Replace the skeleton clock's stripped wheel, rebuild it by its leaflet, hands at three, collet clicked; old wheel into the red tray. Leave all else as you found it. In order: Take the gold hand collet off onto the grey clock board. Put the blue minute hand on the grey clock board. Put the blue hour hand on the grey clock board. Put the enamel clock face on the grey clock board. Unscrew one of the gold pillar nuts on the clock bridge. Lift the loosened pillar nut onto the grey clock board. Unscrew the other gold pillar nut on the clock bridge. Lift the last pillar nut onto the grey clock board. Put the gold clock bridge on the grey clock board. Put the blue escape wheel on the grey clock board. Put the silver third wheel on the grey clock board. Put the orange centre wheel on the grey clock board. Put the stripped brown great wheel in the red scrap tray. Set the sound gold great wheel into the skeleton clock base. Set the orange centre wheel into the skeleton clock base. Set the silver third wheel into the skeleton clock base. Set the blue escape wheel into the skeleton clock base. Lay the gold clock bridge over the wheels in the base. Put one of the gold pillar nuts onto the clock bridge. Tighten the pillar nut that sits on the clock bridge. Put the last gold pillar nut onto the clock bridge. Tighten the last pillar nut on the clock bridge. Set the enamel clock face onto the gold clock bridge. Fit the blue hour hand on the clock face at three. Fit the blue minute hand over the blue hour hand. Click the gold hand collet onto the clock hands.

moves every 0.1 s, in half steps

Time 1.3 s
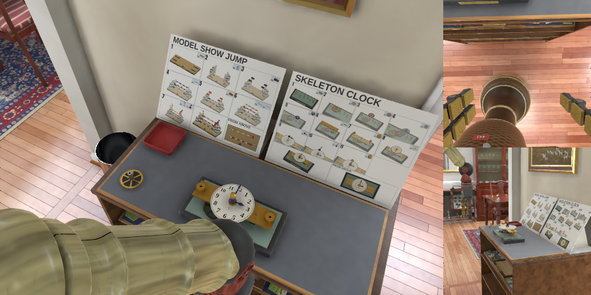C550 R503670295499600499590500457132e453524245

R499498499
B503500500
B511502500
B521503500
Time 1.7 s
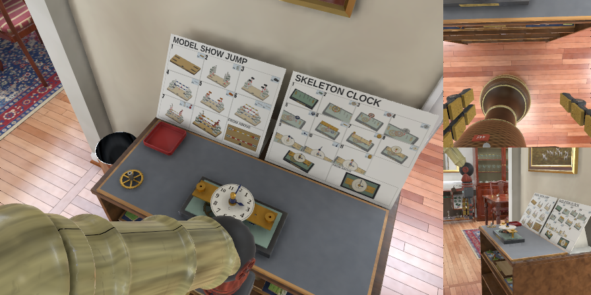C550 R504670296499600500590500457132e454524247

B528504500
B531504500
B529504500
R498494493 B523504500
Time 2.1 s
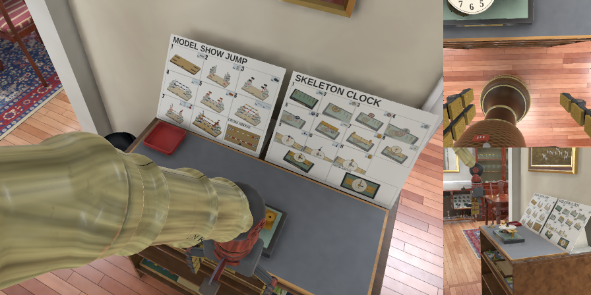C550 R508670311499600499590500457132e458524259

B513502500
hold
hold
hold
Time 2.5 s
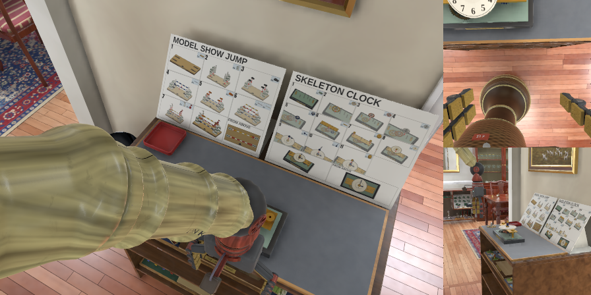C550 R508670311499600500590500457132e458523262

hold
hold
hold
hold
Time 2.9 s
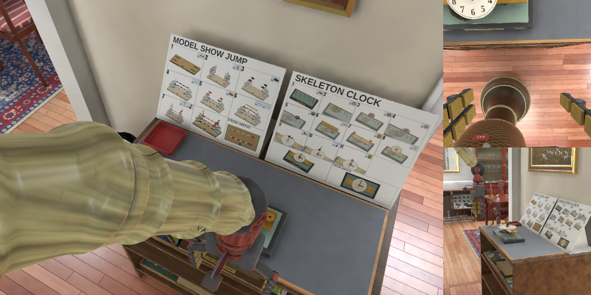C550 R509670312499600499590500457132e458524262

hold
R499486499501508499460
R499476504501516499460
R500472514501526499460
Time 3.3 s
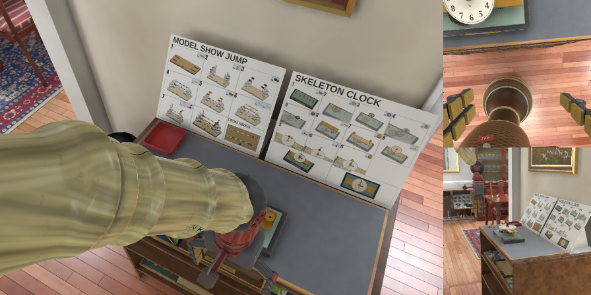C550 R509667313500600500586500449132e457523261

R499474524500532500500
R501482537501536501500
R501492548501536501460
R500498552500536500460
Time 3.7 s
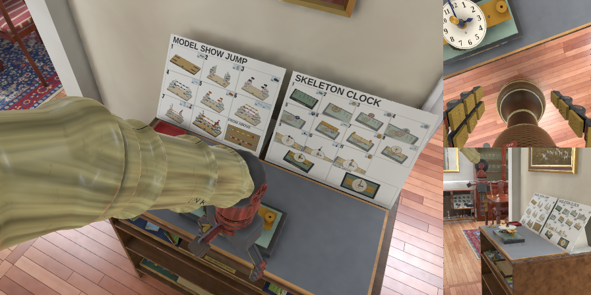C550 R509664322500600500569500428105e457523264

R502498554500534500460
R500498552501534501460
R500498552503536500460
R502498554503536500460
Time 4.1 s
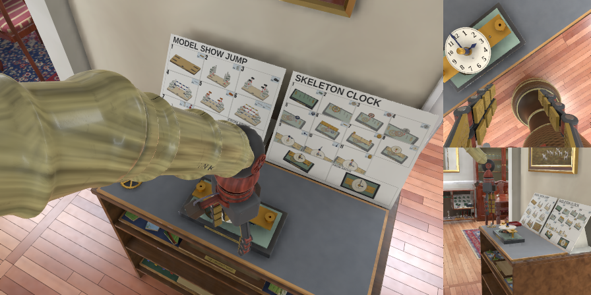C550 R509665334500600500547499412068e460526271

R502500554503536500460
R502500554501536501464
R502498554501534501500
R502498554501534499500
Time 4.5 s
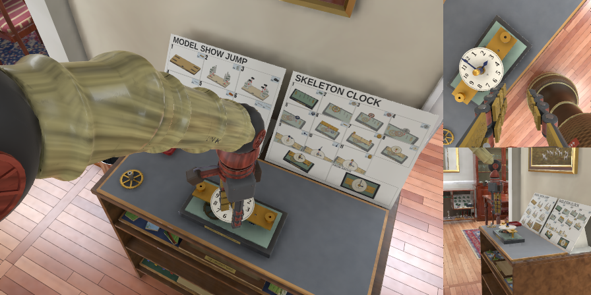C550 R510665346500600499522500403032e463529279

R500500552501536499500
R500498552503536500500
R502498554503536500500
R502498554501536501500
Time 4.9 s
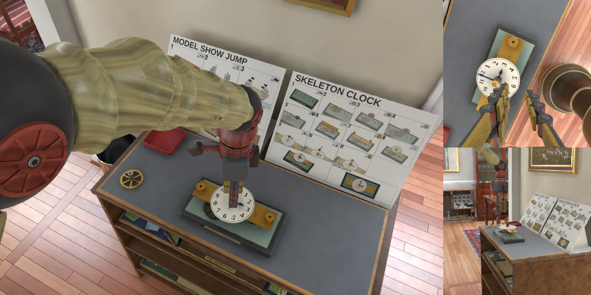C550 R510666358500600500495500400028e464532286

R502502551501536501500
R503508544503536500500
R500514535503534500500
R499524524501534499500
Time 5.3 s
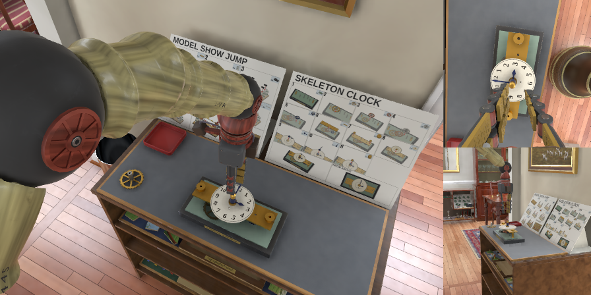C550 R511668367500600500472500404028e466537293

R500532514500534500500
R500532506501524501500
R501524501503512500500
hold
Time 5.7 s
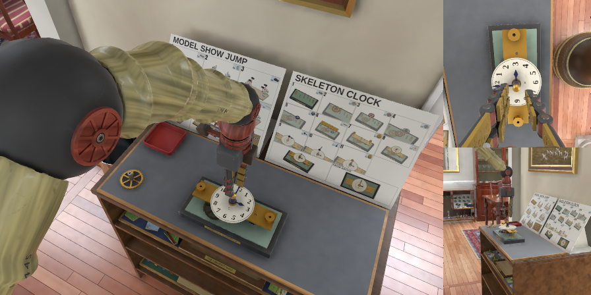C550 R511675369500600500454500411028e468541297

R500500497
R500496497
R500498497500500500500
hold
R500506497
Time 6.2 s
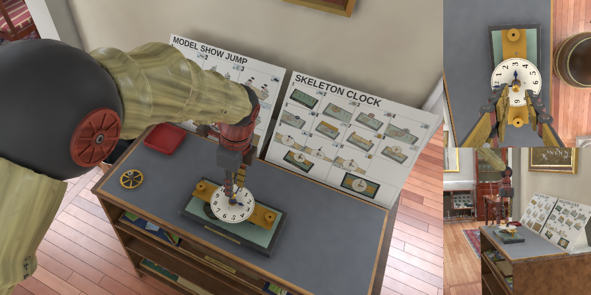C550 R511675369500600500454500411028e468541297

R500518497
R501532499
R503538497
R501530496
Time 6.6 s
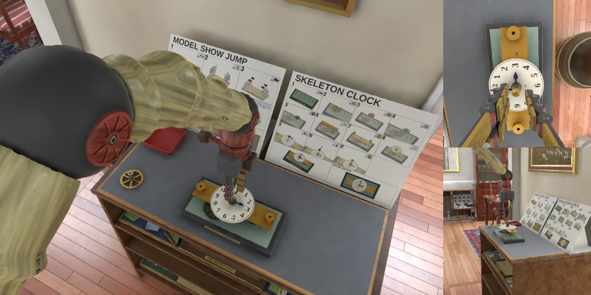C550 R511681369500600500454500411028e470544300

R500516497
hold
hold
R501496499500500500480
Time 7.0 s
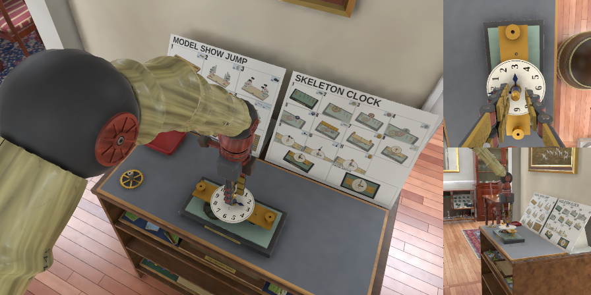C550 R511684369500600500454500411028e470545301

hold
hold
hold
hold
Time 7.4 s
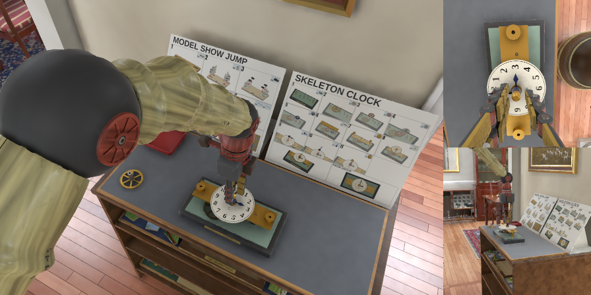C550 R511685369500600500454500411026e471545301

hold
hold
hold
hold
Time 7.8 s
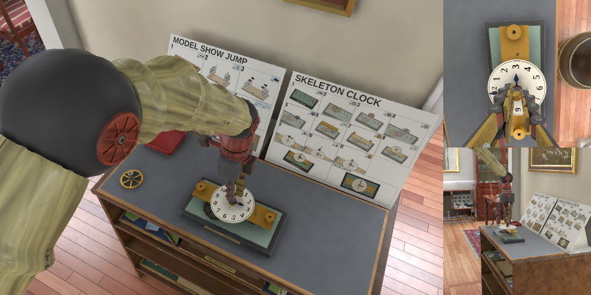C550 R511684370500600500454500411013e471545301

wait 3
R498496496
R498494496
hold
R498492496
R498490496
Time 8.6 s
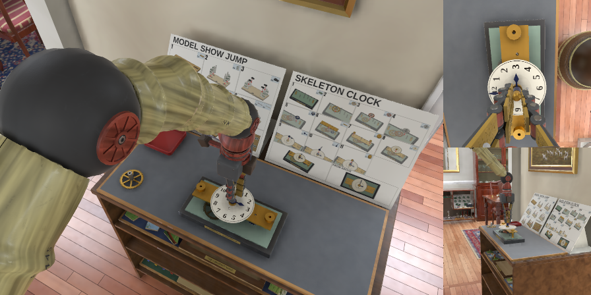C550 R511684370500600500454500411013e470545301

R498488496
R498484496
R498486496
R498488496
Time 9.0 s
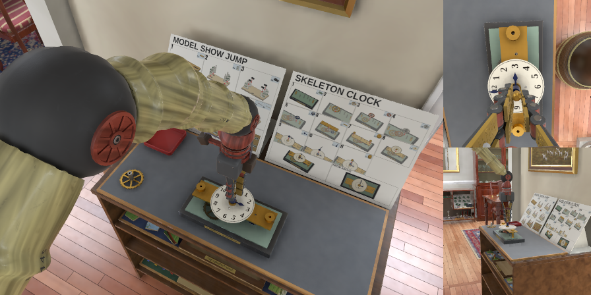C550 R511682369500600500454500411013e470544300

R500486497
hold
hold
hold
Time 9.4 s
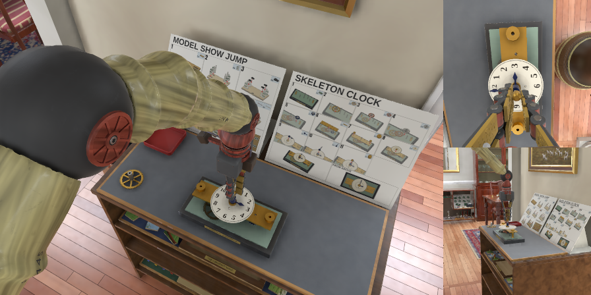C550 R511681369500600500454500411013e470544299

hold
hold
R500492497
hold
hold
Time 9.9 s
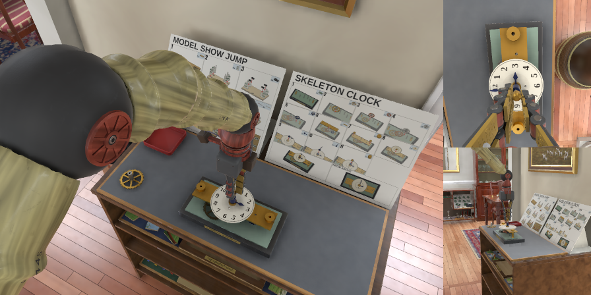C550 R511681369500600500454500411013e470543299

hold
R500486497
R501474499
R510468504
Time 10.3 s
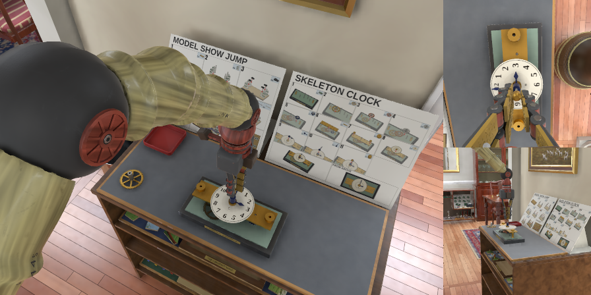C550 R511677369500600500455500411013e469542298

R522476512
R538500527
R551528539
R562548548
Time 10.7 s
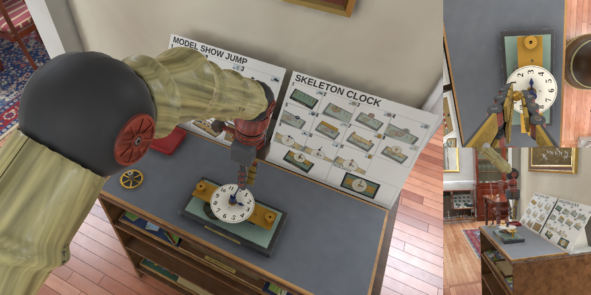C550 R520680376499600499454499411013e474547303

R569554552
R568562547
R558572541
R541580530
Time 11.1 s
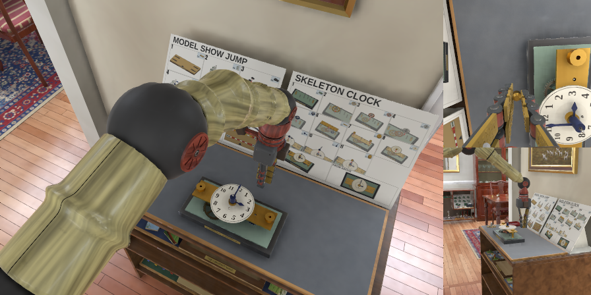C550 R534695387499600499454498411013e484564313

R526582519
R514568508
R504546501
R499526499
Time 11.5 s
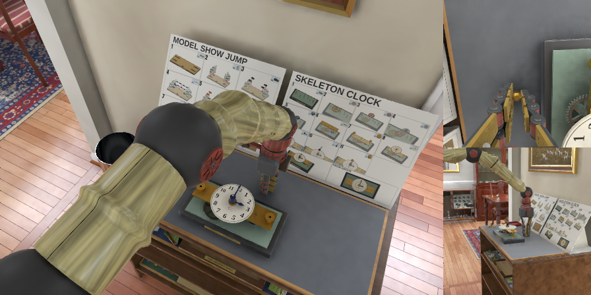C550 R537709389500600500454499411013e488576318

R497514497
hold
R499500499
hold
hold
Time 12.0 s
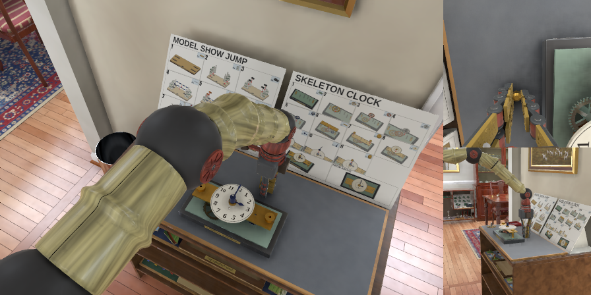C550 R536710389500600500454500411013e489577319

R500496497500500500515
hold
hold
hold
hold
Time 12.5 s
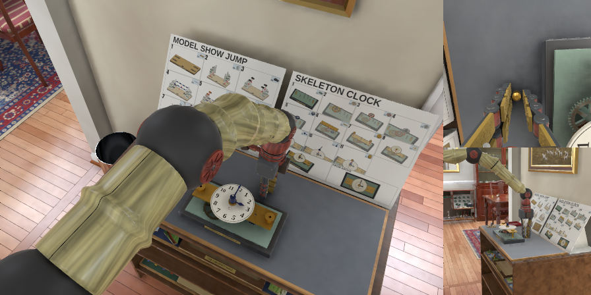C550 R537710389500600500454500411023e489577319

hold
R499496499
R499486499
R499474499
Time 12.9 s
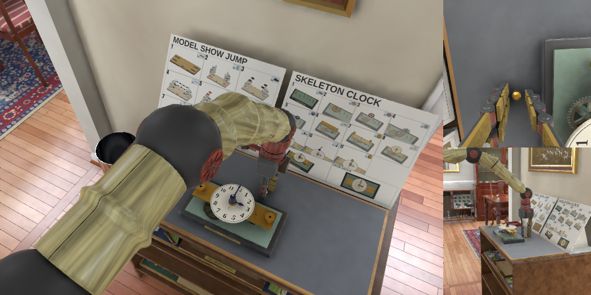C550 R537709389500600500454500411028e488577319

R497452497
R493434493
R481416485
R468412473
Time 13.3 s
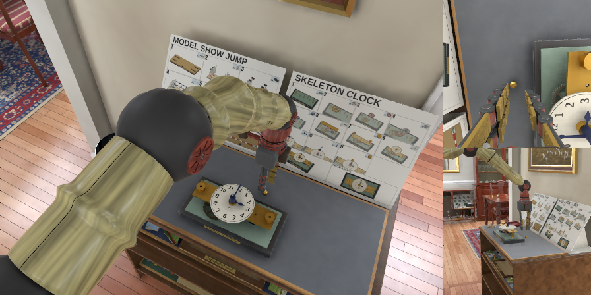C550 R534695387500600500454500411028e485567315

R455418463
R442430454
R435440450
R433446448
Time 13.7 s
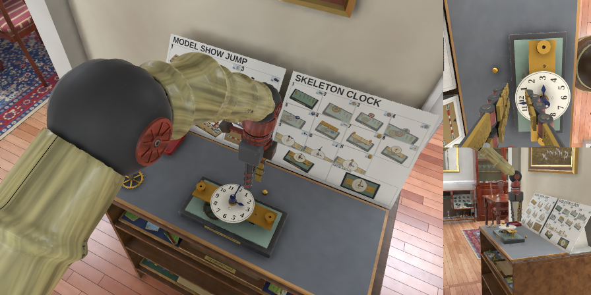C550 R522680377501600501454501411028e476551305

R439456451
R449468461
R464494471
R477516481
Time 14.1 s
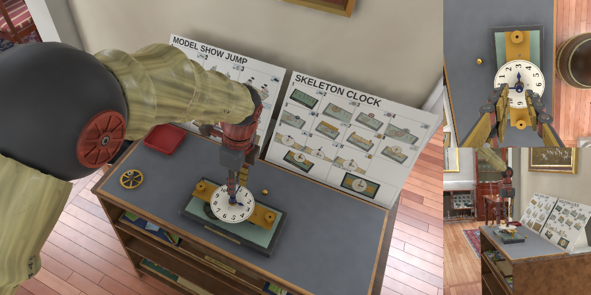C550 R512676370501600500454501411028e469542298

R490526490
R497520494
R500510497
hold
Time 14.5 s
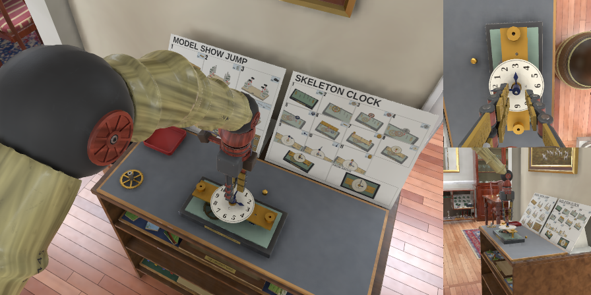C550 R511681369500600500454500411028e470544299

hold
hold
R500502497
R500510497
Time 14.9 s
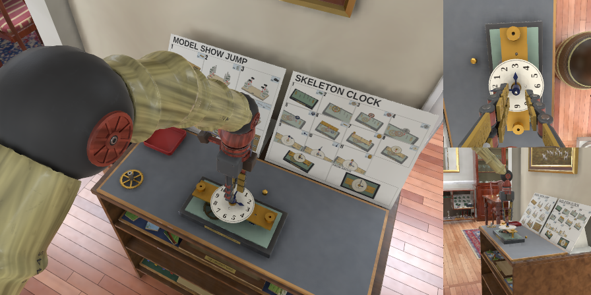C550 R511681369500600500454500411028e470544300

R501520499
R501522499
R500518497
R500510497
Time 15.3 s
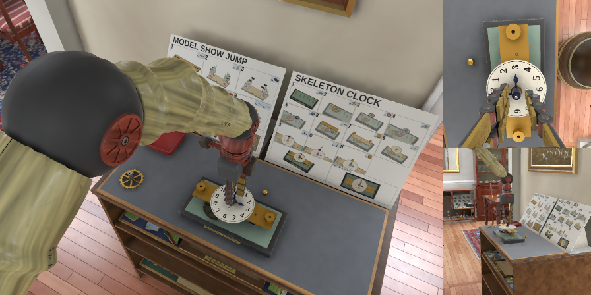C550 R511686369500600499454499411028e471546301

hold
hold
R500496497503498500480
hold
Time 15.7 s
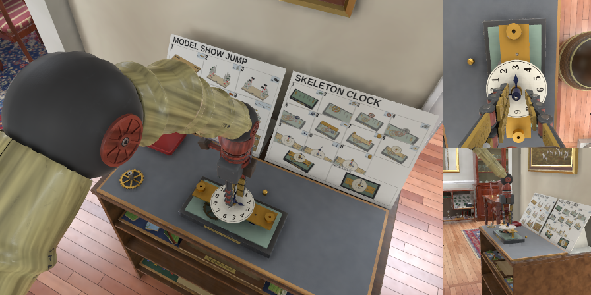C550 R511686369500600501455501411028e471546301

R500498497500500500500
hold
hold
hold
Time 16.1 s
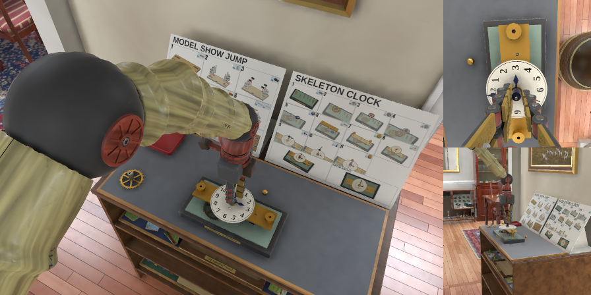C550 R511687369500600500455500411015e471547301

hold
hold
hold
hold
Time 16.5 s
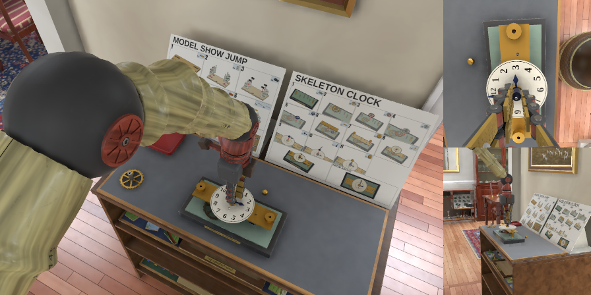C550 R511687369500600500455500411014e471546301

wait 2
R500486497
R500474497
R500460497
R500454500
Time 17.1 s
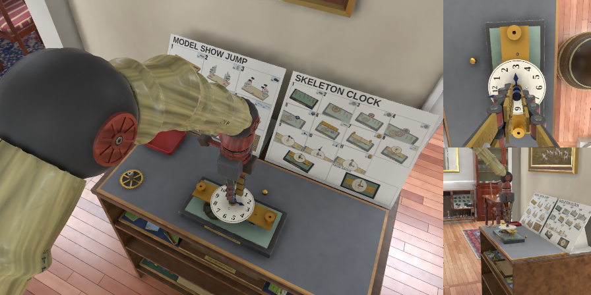C550 R511682369500600501455501411013e470544300

R507462510
R515478525
R524508539
R531528554
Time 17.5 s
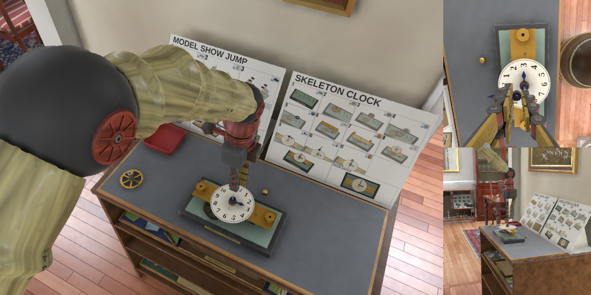C550 R514678374500600500455500411013e471546302

R536544564
R539552567
R536562561
R530572550
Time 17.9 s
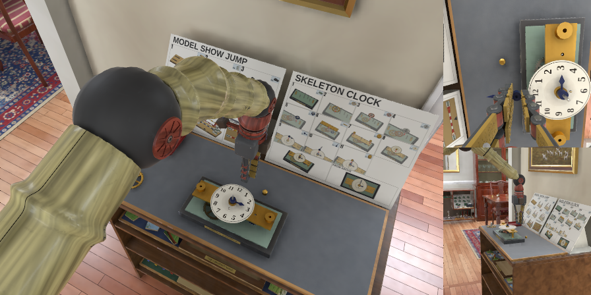C550 R522690389499600499455499411013e478561314

R519576535
R510574518
R504556507
R503538500
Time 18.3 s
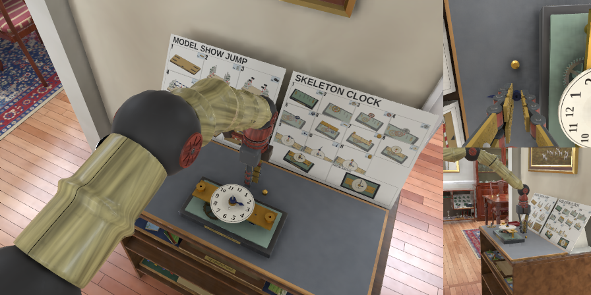C550 R525706394500600499455499411013e482574321

R500520497
R498514496
hold
R500500497
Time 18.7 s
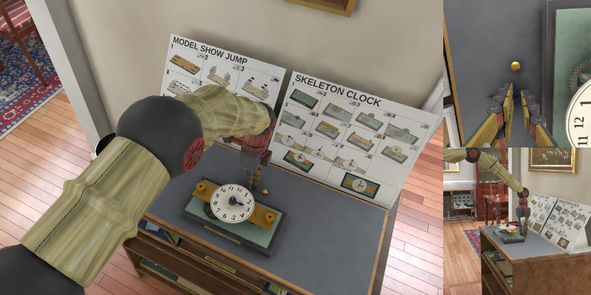C550 R525710394500600500455500411013e482576322

hold
hold
R500496497500500500515
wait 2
R499496499
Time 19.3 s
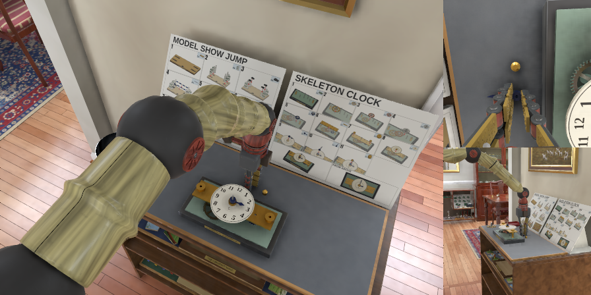C550 R525710394500600500455500411015e483576322

hold
hold
R500494497
R500484497
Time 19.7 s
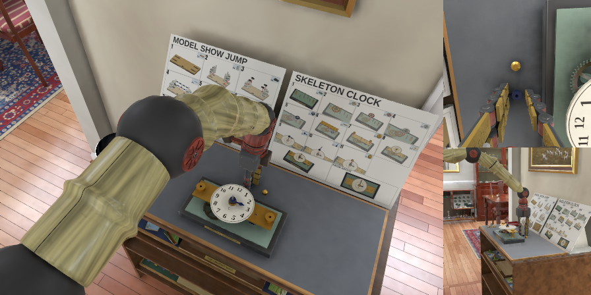C550 R525710394500600500455500411029e482576322

R500470497
R498446496
R497426492
R491408480
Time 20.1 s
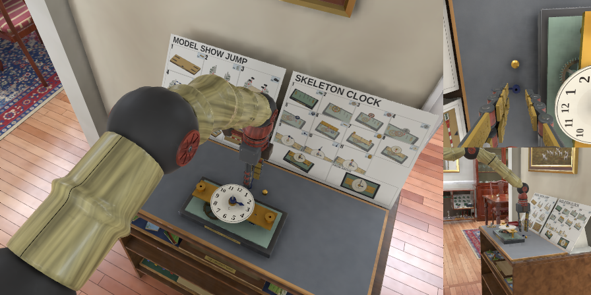C550 R525702394500600500455500411029e481569319

R481404465
R472412449
R464424433
R461436425
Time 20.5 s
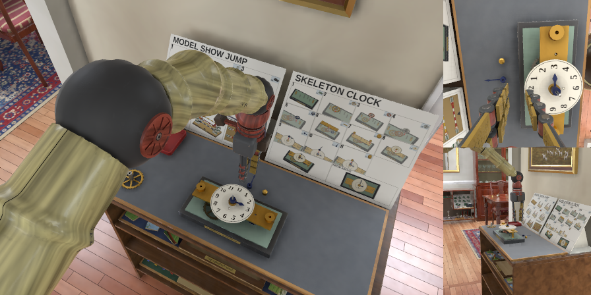C550 R519682384501600501455501411029e475552308

R460448426
R466468437
R473488453
R485518472
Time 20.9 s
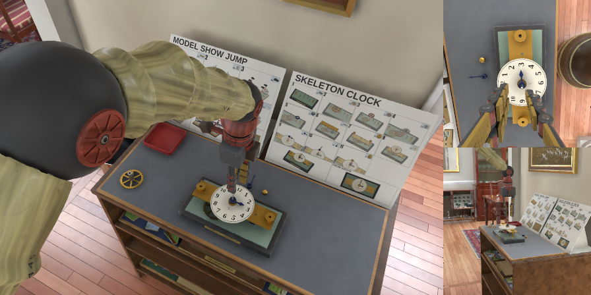C550 R512674371501600501455501411029e469541298

R494540486
R498544493
R500528497
R500508497
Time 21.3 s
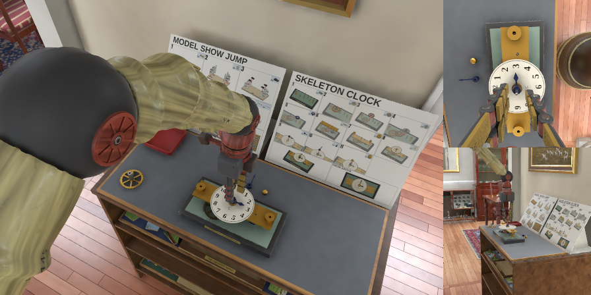C550 R511683370500600500455500411029e470545300

hold
hold
hold
R501504499
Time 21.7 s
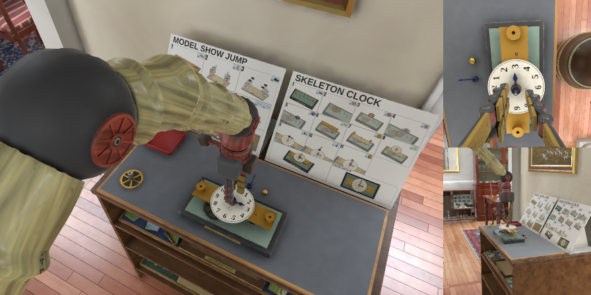C550 R511683369500600500455500411029e470545300

R501512499
R500520497
R499522499
R499518499
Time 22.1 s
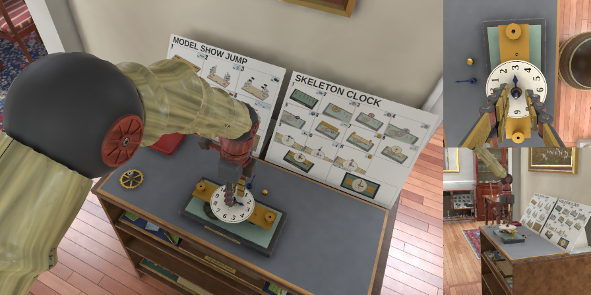C550 R511687369500600500455500411029e471547302

R500510497
hold
hold
R500496497500502500480
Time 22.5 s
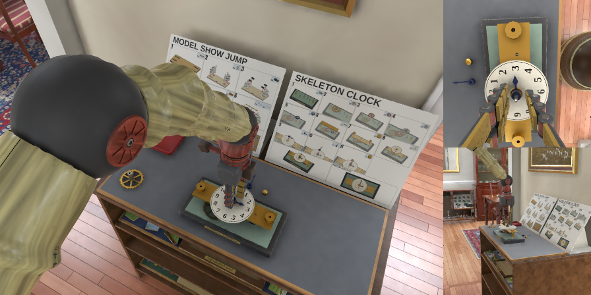C550 R511689369500600500455500411029e472548302

hold
hold
hold
hold
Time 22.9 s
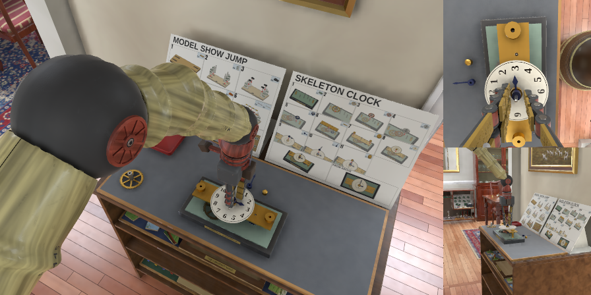C550 R511689369500600500454500411023e472548302

hold
hold
hold
hold
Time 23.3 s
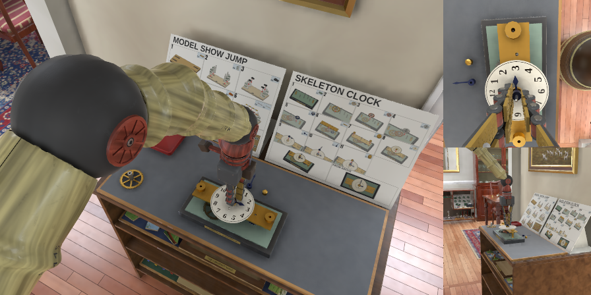C550 R511689369500600500454500411014e472548302

hold
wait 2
R498486496
R498472496
R498456496
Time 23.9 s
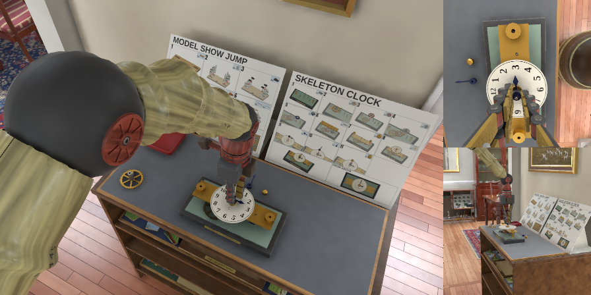C550 R511686369500600500454499411014e471546301

R500448497
R503444500
R510446507
R523470525
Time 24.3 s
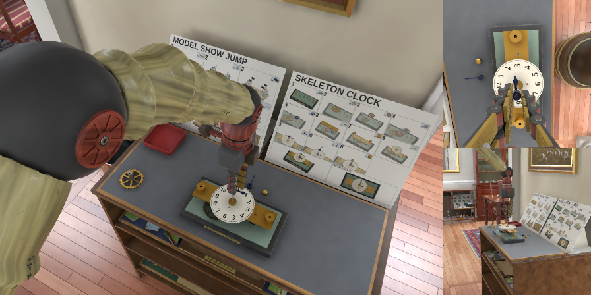C550 R513675371500600500454500411013e469542298

R538504541
R553528558
R563538567
R566542570
